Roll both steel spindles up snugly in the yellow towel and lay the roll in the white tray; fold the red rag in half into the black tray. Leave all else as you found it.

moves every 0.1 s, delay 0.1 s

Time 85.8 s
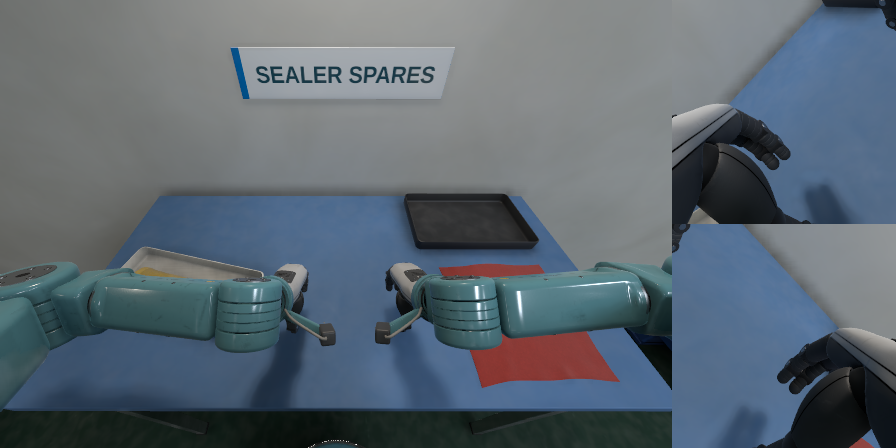C546 R526616310500600500493500600066t515506624i521588626m504588626e601566285 L478616309500600500494500400067t515494624i521413626m504412625e403575289 E500546

B503433500
B503431500
B503431500
B503432500
B503434500
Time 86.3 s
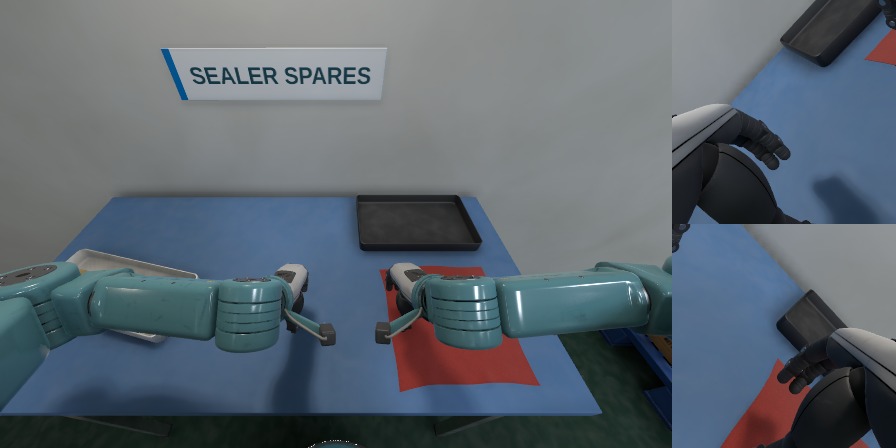C546 R525616310500600500493500600066t515506624i521588626m504588626e597566285 L477616309500600500494500400067t515494624i521413626m504412625e399575289 E500546

B503436500
B503439500
B502443500
B502448500
B502454500
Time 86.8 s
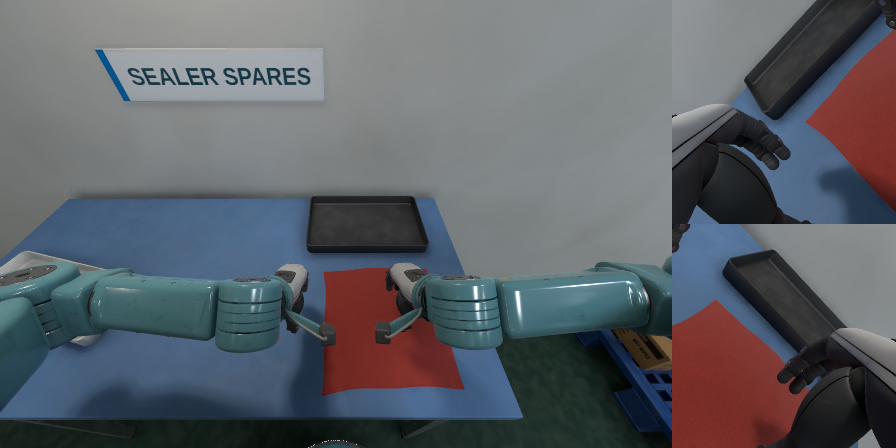C546 R525616310500600500493500600066t515506624i521588626m504588626e598566285 L477616309500600500494500400067t515494624i521413626m504412625e400575289 E500546

B502461500
B502468500
B501475500
B501483500
B500491500
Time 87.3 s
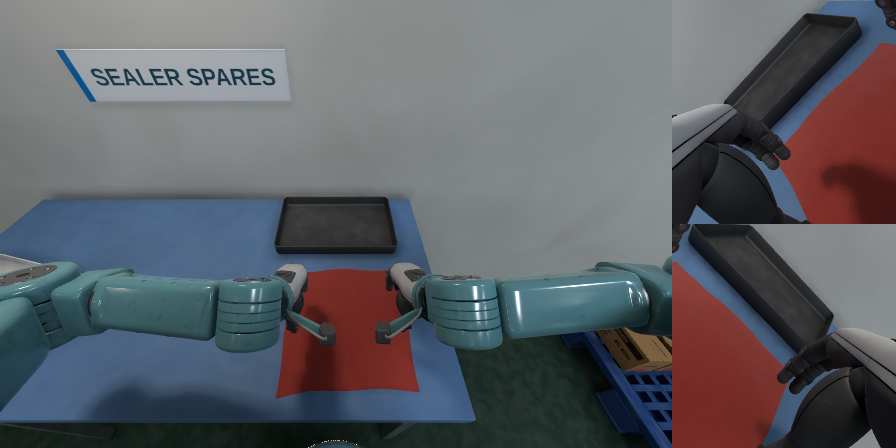C546 R525616310500600500493500600066t515506624i521588626m504588626e600566285 L477616309500600500494500400067t515494624i521413626m504412625e402575289 E500546

hold
hold
hold
hold
hold
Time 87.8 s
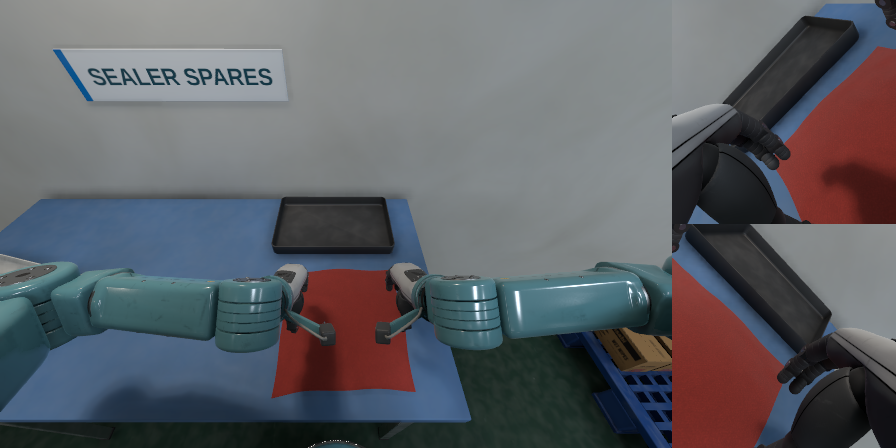C546 R526616310500600500493500600066t515506624i521588626m504588626e601566285 L478616309500600500494500400067t515494624i521413626m504412625e403575289 E500546

R499505500t500501500 L499506500
R497512501t500506500i500497500m500498500 L499513501t500495500i500502500m500502500
R495521503500499500500t500503500i500498500 L499521501t500498500
R494527503501498500500t500503500 L498527502501499500500t500497500m500501500
R495528502t500508500i500495500m500497500 L498528502t500492500i500505500m500503500
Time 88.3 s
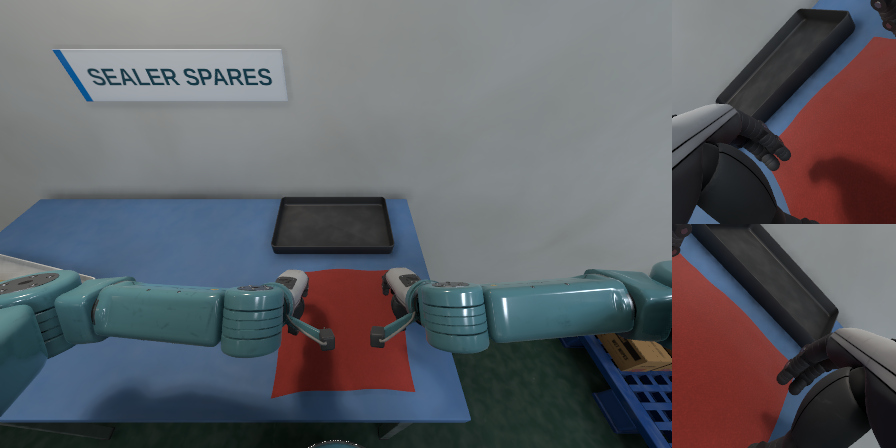C546 R524624311500600500492500600061t515510624i521586625m504586626e599570284 L477624310500600500494500400062t515491624i521414626m504414625e402578286 E500546

R496525502t499500500i500499500m500498500 L498525501t500498500i500501500m500501500
R498518501t500498500e497506499 L499518500t500501500m500501500
R500512500i500501500 L500511500
R500505500t500498500 L500505500
Le500497501
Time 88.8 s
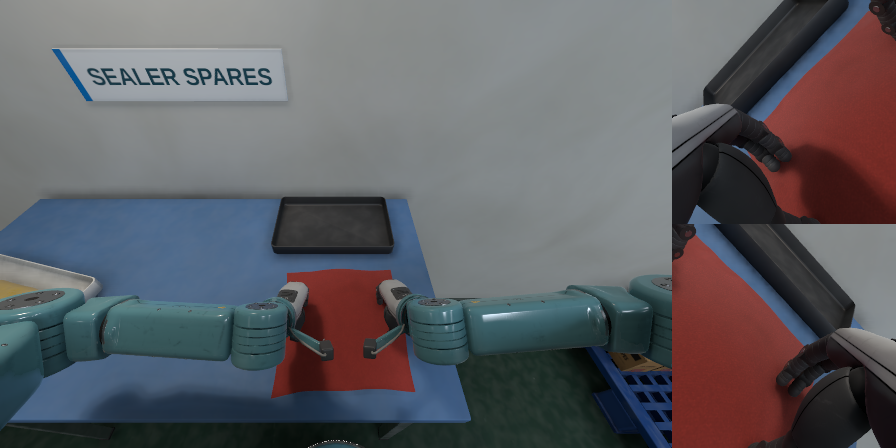C546 R523632311500600501492499600059t515510624i521584626m504584626e598574283 L477632310500600501494501400060t515490624i521416626m504415626e402582284 E500546

hold
hold
hold
R500501500
R500502500 L500502500
R500502500 L500503500
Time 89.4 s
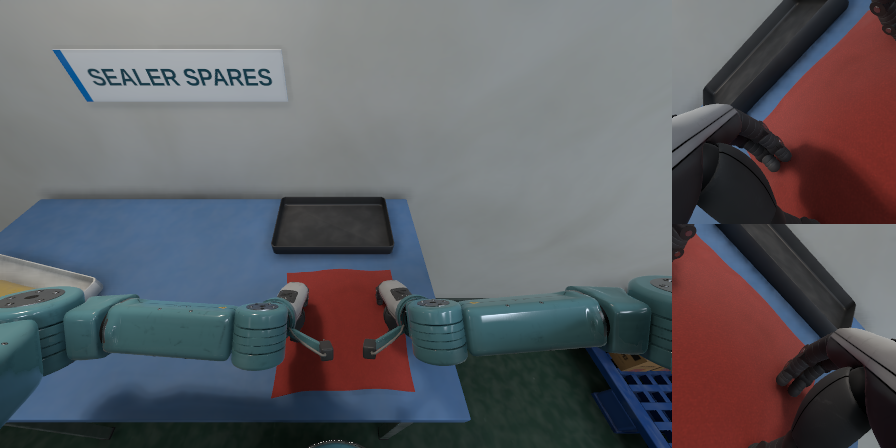C546 R523632311500600501492499600059t515510624i521584626m504584626e598574283 L477632310500600501494501400060t515490624i521416626m504415626e402581284 E500546

R500502500 L500503500
R500503500 L500503499
Rm500501500
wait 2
Rt500505500i500495500m500495500 L500503500t500495500i500505500m500505500
R500502501 L500502501
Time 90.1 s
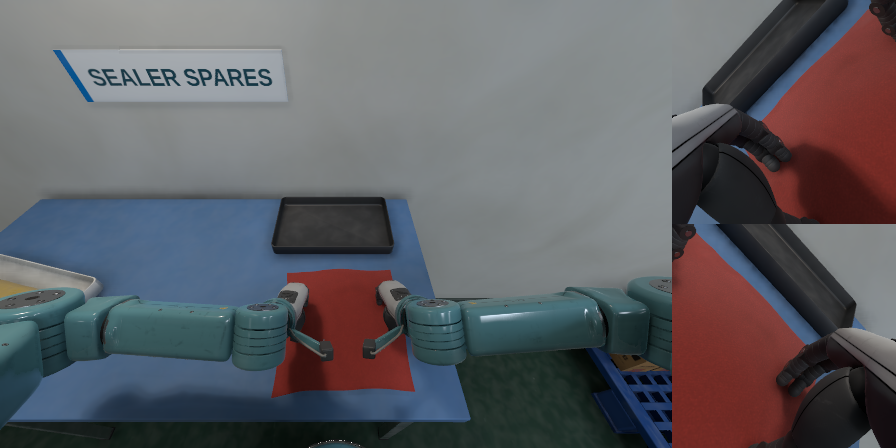C546 R523633312500600501492499600060t515509624i521584626m504584625e598574283 L477633311500600501494501400060t515490624i521416626m504415625e402581284 E500546

R500502502i500495500 L500502502
R501502502t500505500i500495500m500495500 L500503502i500505500m500505500
R501503502t500505500i500495500m500495500 L500502502t500495500i500505500m500505500
R501502503t500505500i500495500m500495500 L500502503t501500500i500505500m500505500
R501502503t500501500i500494500m500495500 Li500505500m500505500
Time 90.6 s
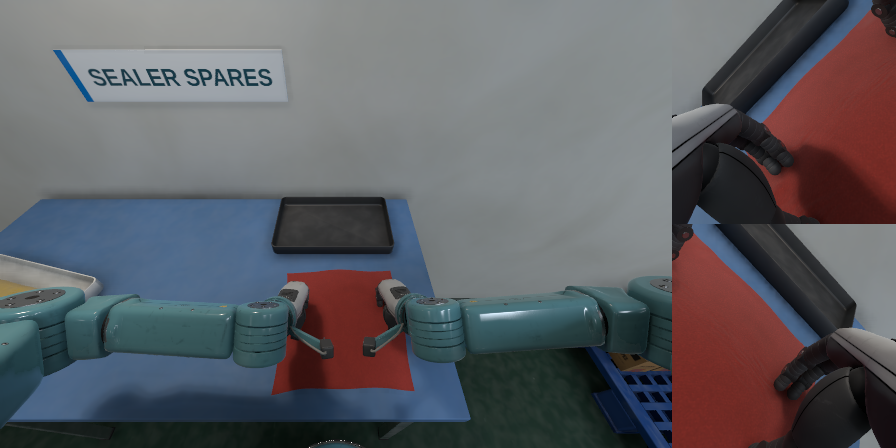C546 R523633312500600501492499600053t515510624i521577626m504579625e598574283 L477633311500600501494501400052t515488624i521423626m504420626e402581284 E500546

R501503503i500494500m500495500 L500503502i500506500m500505500
R501503502i500494500m500495500 L500503502i500506500m500505500
R501503502i500494500m500495500 L500503502i500506500m500505500
R501502502i500493500m500495500 L500503502t500498500i500507500m500506500
R501503502i500493499m500494500 Li500507500m500506500
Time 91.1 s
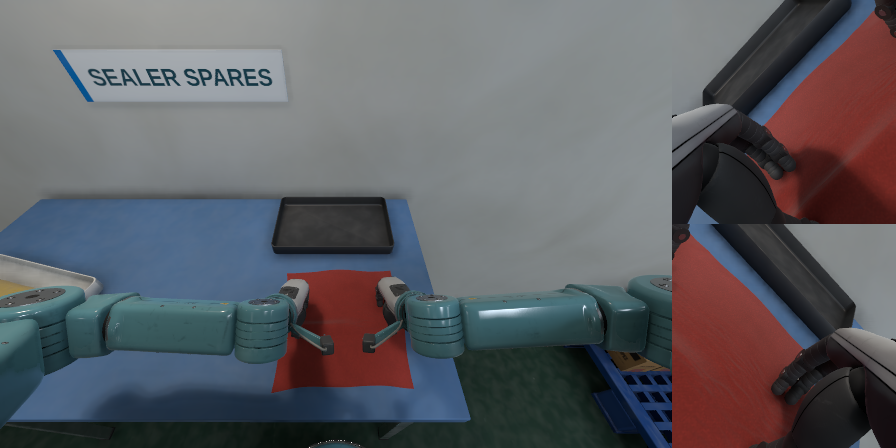C546 R523633314500600501492499600047t515509624i522571626m504572625e598574283 L477633313500600501494501400049t515491624i521430626m504427626e402581284 E500546

Ri499492499m500495500 L499503501i500508499m500506499
R501503501i499492499m500494500 L499503501i500504499m500506499
R501503501i499498500m500494500 L500503501m500505500
R501503502m500494500 L500503501m500504500
Rm500494499 L499503502m500504500
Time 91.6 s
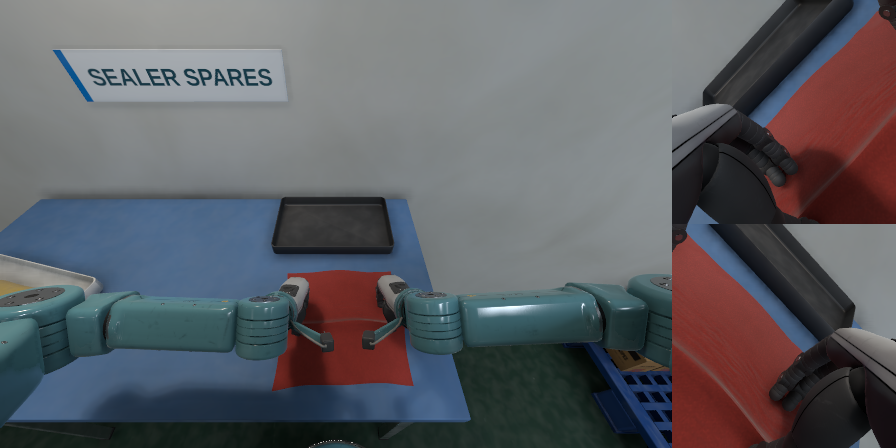C546 R523633315500600501492499600041t515509624i521565626m504565626e598574283 L477633314500600501494501400042t515491624i521433626m504435625e402581285 E500546

R501503501t501515499i500491498m500496498 L499502502i500501500m500505500
R501503501t502527496i500483495m501492497 L499502502m500505500
R501503502t503537492i499476491m501490496 L499503502m500505500
R501502504t503535491i499481493m501490497 L500503503m500505500
R500501504t502521493i499487496m500491498 Lm500505500
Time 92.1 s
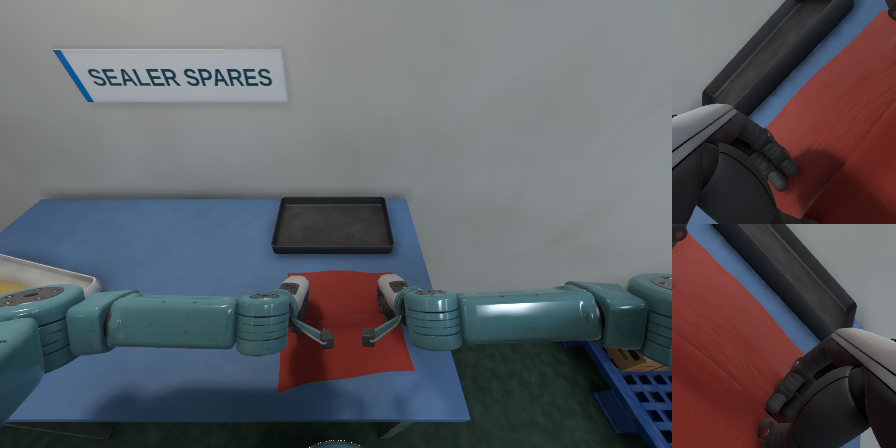C546 R523633316500600500492500600000t517537620i520546620m505553622e597573283 L477633315500600501494501400038t515491624i521435625m504441625e402581285 E500546

Rt501515495i499489497m500492499 L499503501m500505500
R500501501t502515495i499486495m500493499 Lt501495500i501500500m500501500
R500501500t503518493i498484494m500493499 L499503500t501483499i500508498m500504498
Rt503519492i497484493m500494498 Lt502471495i499516495m500508496
Rt503521491i497482491m500493498 Lt503463491i499521492m501511495
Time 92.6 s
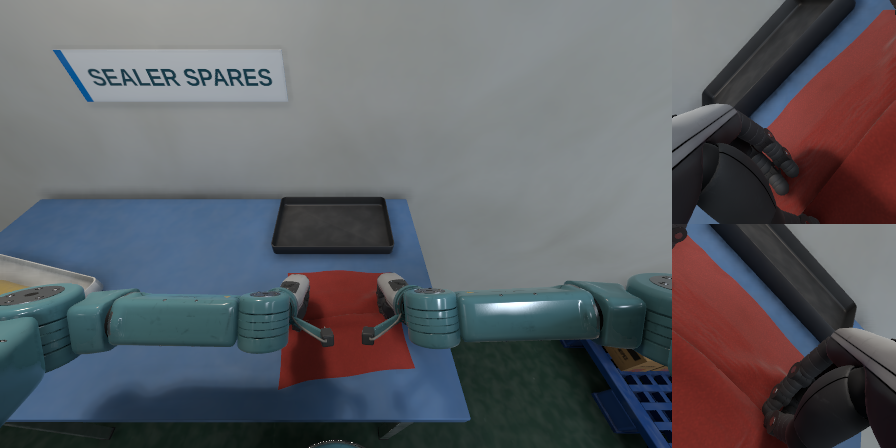C546 R523633316500600501492499600000t514538621i521545624m504544621e597574284 L477633315500600501494501400022t515482624i521442623m504447624e402580285 E500546

Rt504522491i497481490m501493498 Lt503468491i499517494m501510496
R501502500t504523490m501493498 Lt502482494i500511496m500509498
Rt504524490 Li499511497m500507499
Rt504525489 Lt502485495i499513496m500507499
Lt502483493i498514494m501507498
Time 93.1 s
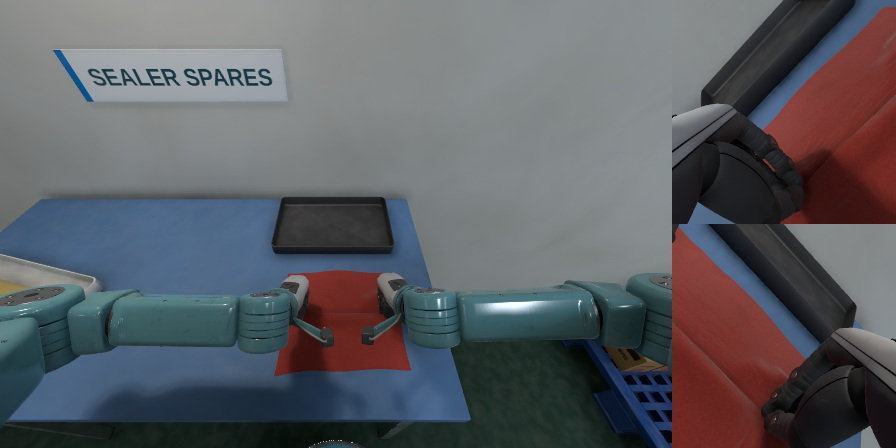C546 R523633316500600501492499600000t514539622i521544623m504542622e597573284 L477633315500600501494501400000t516461621i519452622m505458621e402581285 E500546

L500500500t503481492i501516493
R501501501t504523490i497484491 L500499500t502482493
R501498501t503514495i499494496m500502499 L500496501t501490497i499506497m500496500
R501494503t502500501i501509501m500514502 L500492503t500501501i501492501m499482504
R501489507t501492502i500518502m500520503 L500488506t500508503i501487502m499480503
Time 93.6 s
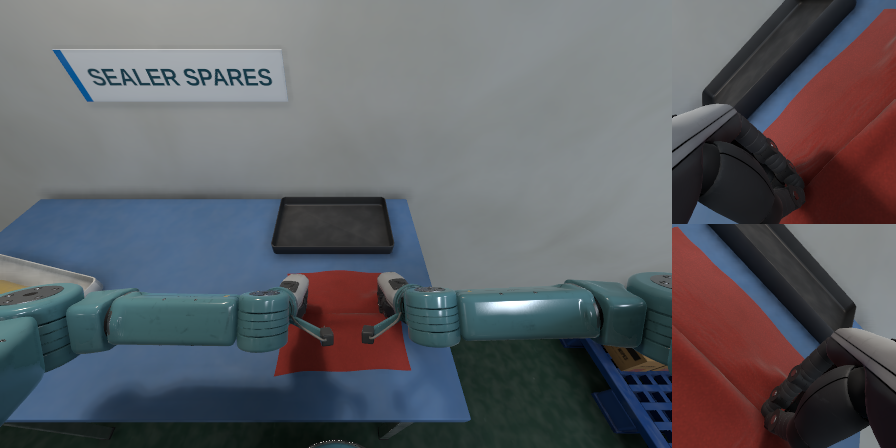C546 R523632317500600501492499600000t514540622i522547624m503546623e597573284 L477632316500600501494501400000t516461621i520451623m505454623e402580285 E500546

R501487512m500516503 L500486511i501486502m500486502
R500490520t500492502i499511501m501510501 L501490519m500491500
R500495526 L501495526499500499500m500495501
R500500528499500500500 L500499530
R501504526e495495507 L500503528e504494507
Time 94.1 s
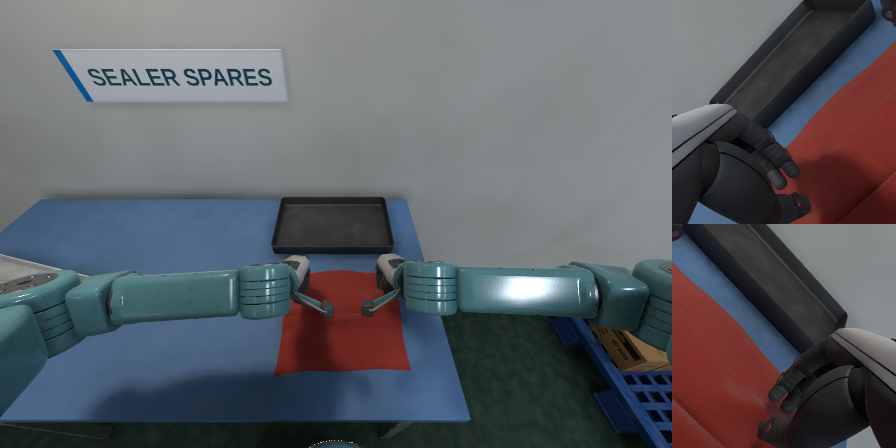C546 R523628326500600500492500600017t515530625i521563625m504563625e597570286 L477627325500600500495500400017t516469624i521437625m504437625e402577287 E500546

R500509520 L500507522
R500511513 L500510515
R500509507 L500510509
R500506503 L500508505
hold
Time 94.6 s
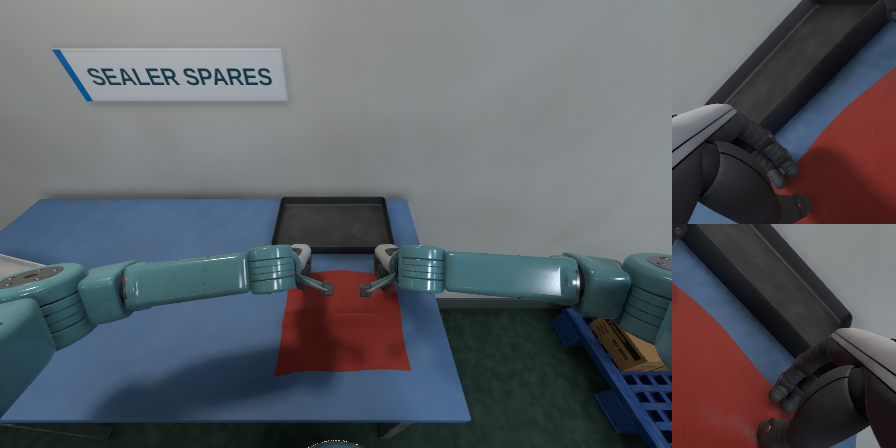C546 R523632334500600500492500600018t515530625i521563625m504563625e594570288 L477631334501600500494500400018t516469624i521437625m504436626e404576289 E500546

hold
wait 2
R500501500 L500501500
R500502500 L500502500
R500502500
R500502501 L501502501
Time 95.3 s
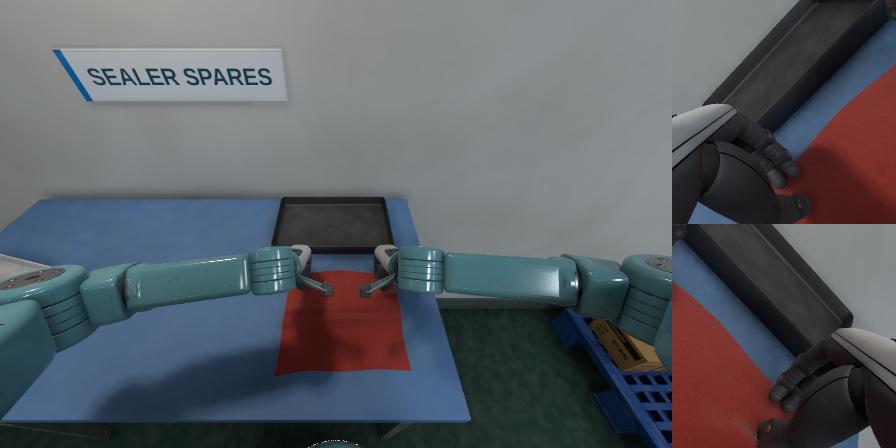C546 R523632334500600500492500600018t515530625i521563625m504563625e594570288 L477632334501600500495500400018t516469624i521437625m504436626e404577289 E500546

R500502505 L501502505
R501502510t501501499 L501502509
R501502513 L500502512t499500500m500499500
R501502513t501504499 L500502512i500498500
R501501513t500505499 L500502512
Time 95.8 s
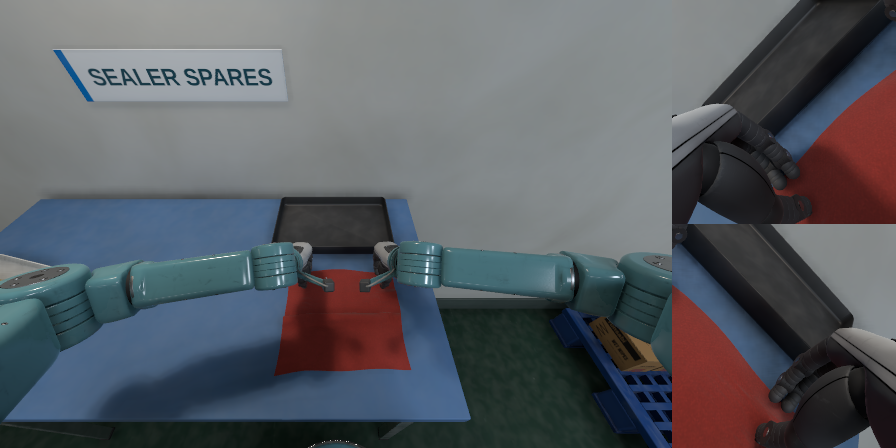C546 R523633337500600500492500600020t515527625i521562625m504563625e594570289 L477633337501600500494500400019t515472625i521438625m504437625e405577290 E500546

R501501514 L500502512t500496499i500498500
R501501514t500504499i501502500 L500502513t500495499i500499500
R501501512i501503501 L499502511t500494499
Rt500503500 L499501507
R500501503i500503501 Lt500494499i500500501
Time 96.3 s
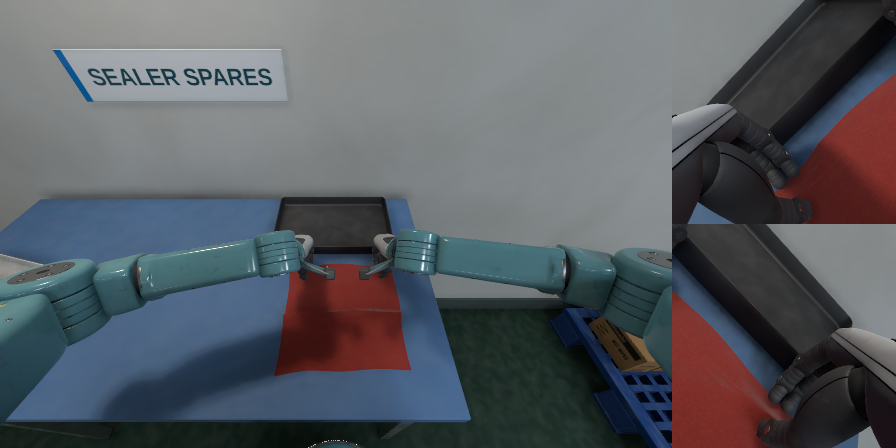C546 R524633343500600500492500600016t515531624i521562625m504563625e592569290 L477633342501600500494500400021t515473625i521437625m504437625e407576291 E500546

R500501502i500504501m499501501 Lt500495499
L500501501
Rt500501500i500504501 Lt500501500
Rm500501500 Lt500503500i500498500
R501499501t500494499i500510500m500508500 L500499500t500509500i499491500m500494500
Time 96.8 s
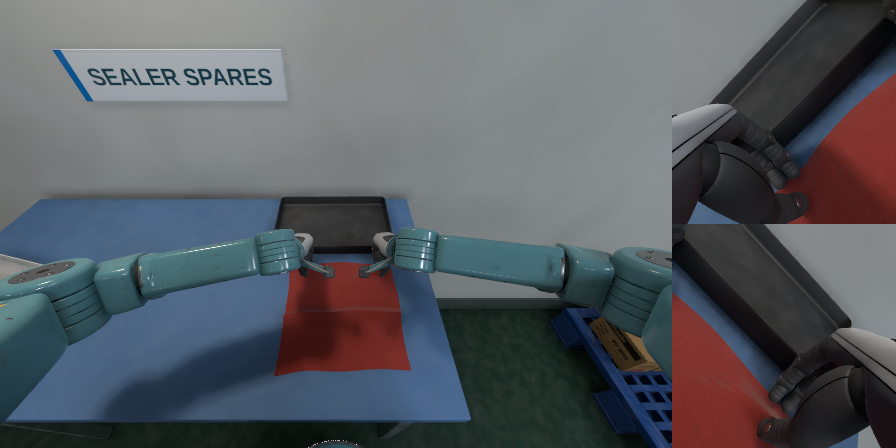C546 R523633343500600500492500600017t515531624i521563625m504563625e592569290 L477632343501600500494500400015t515467624i521438625m504437625e407576291 E500546

R501495501t500487500i500517500m501515500 L500495500t500513500i499484500m500488500
R500489499t500481500i499523499m501518500 L500488499t500517500i499477499m500484500
R499483496t500483500i500515499m501522498 L500483496t500516500i500484499m500484500
R499484489i500506500m500518498 L500485489i501492500
R499489482i500499500m500505500 L499490482i501499500
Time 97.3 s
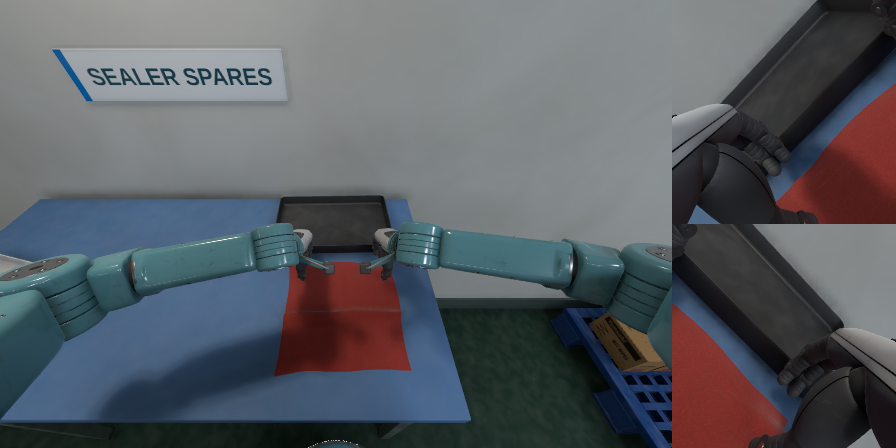C546 R523627341500600500492500600061t515511624i521586625m505589624e593567290 L477627341501600500494500400058t515488624i521415625m504417625e406574291 E500546

R500494477t500498500m500496501 L499494476
R500497474i500499500e508499495 L500496473500500501500i500501500e494500497
R499498473500500500500e507500495 L499498473
R499498473e506502495 L499498474
R499498473e505503495 L500498473
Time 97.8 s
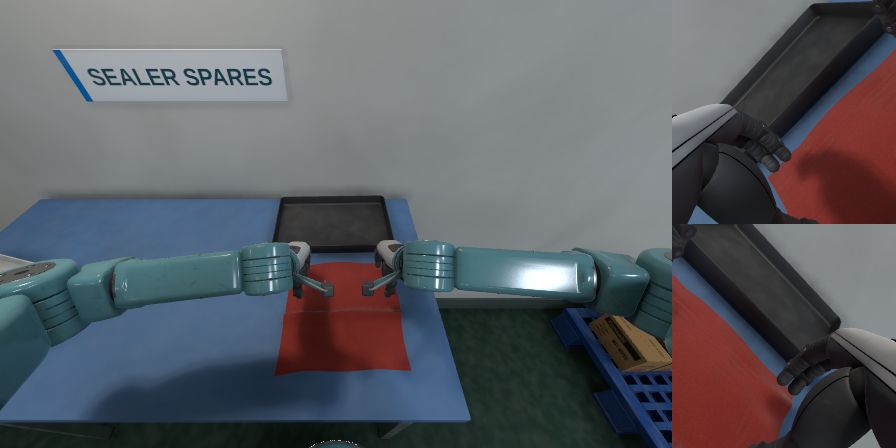C546 R523625328500600501492499600060t515509624i521585625m505585625e597568287 L477625327500600501494501400060t515490624i521416625m504416625e403575289 E500546

R499498473500500500500e504503496 L500498474500500500500
R499498478 L499498481
R499499484 L499499488
R500500492 L500500494
R500500497
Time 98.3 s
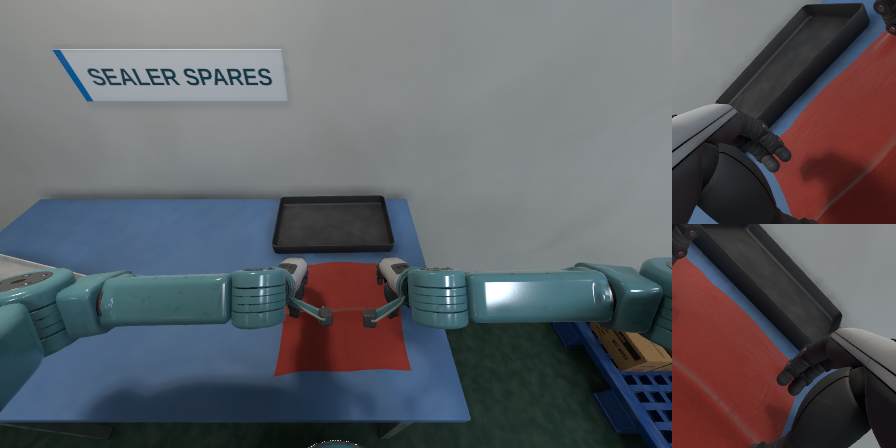C546 R523624318500600501492499600060t515509624i521585625m505585625e598569286 L476624318500600501494501400060t515490624i521416625m504416625e402576287 E500546

hold
hold
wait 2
R500502500t500501500i500499500m500499500 L500501499t500498500i500502500m500501500
R500505499t500505500i500495500m500495500 L500504498t500494500i500506500m500505500
R500509498 L500508496
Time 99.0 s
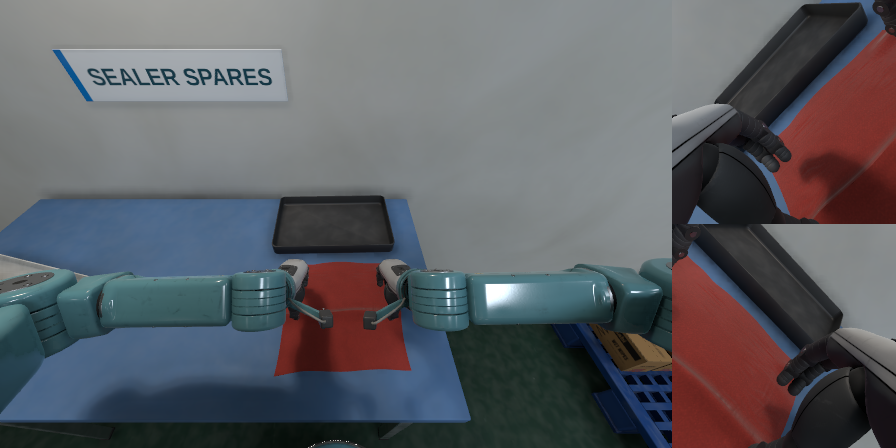C546 R523624318500600501492499600058t515510624i521583625m505583625e598570285 L477624318500600501494501400057t515489624i521418625m504417625e402577287 E500546

R500511498t500505500i500495500m500495500 L501511494t500495500i500505500m500505500
R499513498t500504500i500495500m499495500 L501513495t500496500i500504500m500505500
R500514499t500504500 L500514497t501494500i500504500m500502500
R500513500t500507500i500496500m500498500 L500512498t500500501i500502500m500501500
R500509500t500501500i500499500m500499500 L500509499t500495500i500503500m500502500
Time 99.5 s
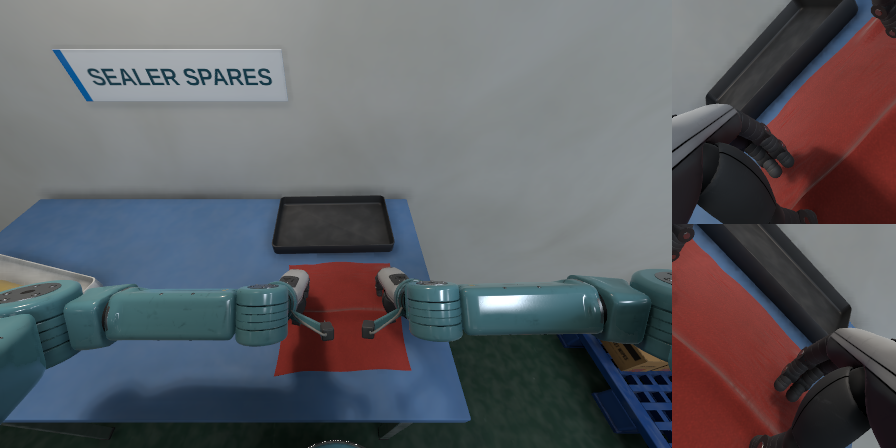C546 R523630317500600501492499600045t515517624i521576625m504577625e597572284 L477630316500600501494501400043t515482624i521424625m504423625e402580285 E500546

R500505500t500505500i500496500m500498500 L500505500t500501500i500500501m500501500
Rt500499500i500501500m500499500 Li500499500
Ri500501500 Li500499500
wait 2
R500500500 L500500500
R500502500 L500501500
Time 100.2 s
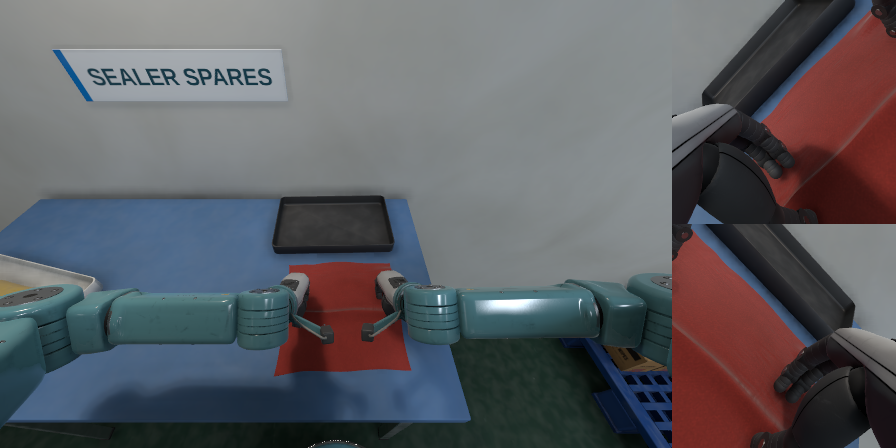C546 R523632317500600501492499600042t515518624i521576625m504575625e597574283 L477632316500600501494501400043t515482624i521424625m504424625e402581284 E500546

R500503500 L500503500
R500503500 L500503500
L500502500
R500503499 L500502500
hold
Rt500499500
R500503500
Rt500502500i500498500m500498500 Lt500497500i500502500m500502500
Rt500508500i500492500m500492500 Lt500492500i500508500m500508500
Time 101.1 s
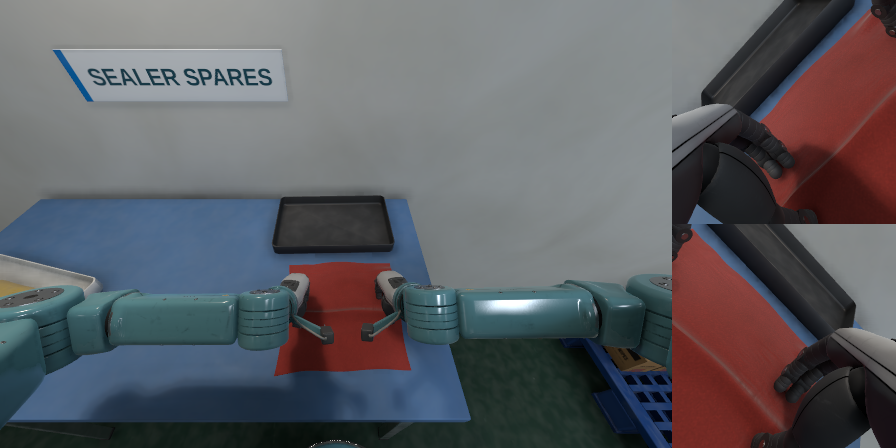C546 R522633317500600500492500600042t515518624i521576625m504575625e597574284 L477633316500600501494501400043t515482624i521425625m504424625e402581284 E500546

R500503500t500505500i500494500m500495500 L500503501t500494500i500506500m500505500
Rt501513498i500493499m500497499 Lt501487498i500508498m500503499
R501503501t503526493i500486496m500494498 Lt503473493i500516496m500506498
Rt504534489i500481494m500491497 L499502501t504465489i499520494m500509497
R500502502i499484495m500491498 Lt503472490i499516495m500509497
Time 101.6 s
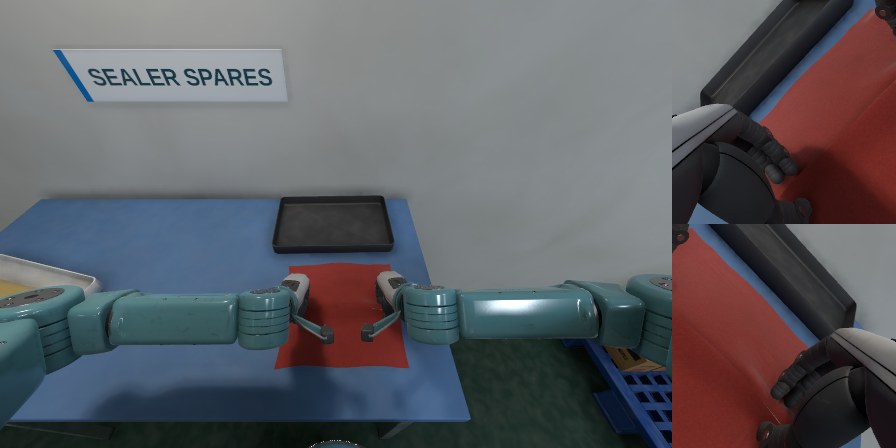C546 R523633317500600500492500600006t517541619i521559622m504565623e597574283 L477633316500600500494500400006t517459619i521442622m504434623e402581284 E500546

Rt501514495i499490497m500492498 L500501500t501485494i499510497m500508498
R500501500i499490497m500494499 L500501501t501488496
R500502501t501506499i500491498 L500502502t501490497i500509498m500503501
R500503501t500502501i500494499m500497501 L500503502t501494498i501508498
R500502502t500497503i500498501m500500502 Lt500498500i501505499m500500502
